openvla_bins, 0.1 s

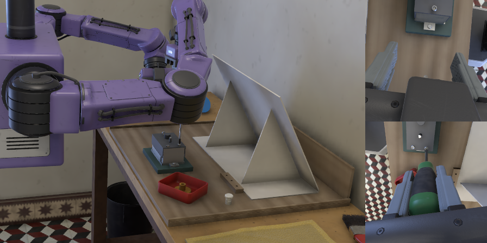R 2 -78 1512, -8 94 34, 83 -13 54, 30. L -68 -33 1702, 9 97 -24, -97 2 -26, 78. Base. Camera 1486, 7 -94 -34

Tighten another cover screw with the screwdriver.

128 129 128 124 165 141 0 128 128 128 128 128 128 211 128 128 128
